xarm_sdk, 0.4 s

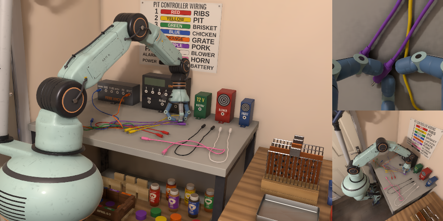R 515 -180 3, -18 -11 -98, 81 55 -21, 17, tips 0 -15 133, 18 9 131, -12 8 133. Base. Camera -882 -749 529, 87 39 -30, 42 -91 4
arm.set_servo_cartesian([514.9, -180.2, 2.7, -168.0, -0.3, 123.9])
arm.set_gripper_position(99)
arm.move_thumb(0.0, -14.9, 132.7)
arm.move_index(17.7, 9.1, 131.2)
arm.move_middle(-11.8, 7.8, 133.3)
base.move(0.0, 0.0, 0.0)

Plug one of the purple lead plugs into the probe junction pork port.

arm.set_servo_cartesian([514.9, -180.4, 0.9, -167.8, -0.3, 123.9])
arm.set_gripper_position(0)
arm.move_thumb(0.0, -3.9, 124.7)
arm.move_index(2.5, 1.8, 123.2)
arm.move_middle(2.2, -1.2, 121.3)
base.move(0.2, 0.1, 0.0)
